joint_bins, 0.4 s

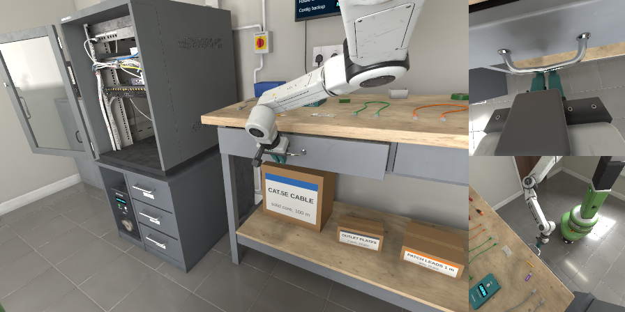R joints -41 69 -104 70 -149 63 -91, 525 610 34, 45 46 -76, 71 -70 0, 11. Torso joints 458. Camera 224 -163 386, 16 92 -37, 98 -20 -8

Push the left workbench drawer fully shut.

112 132 123 87 132 102 125 29 128
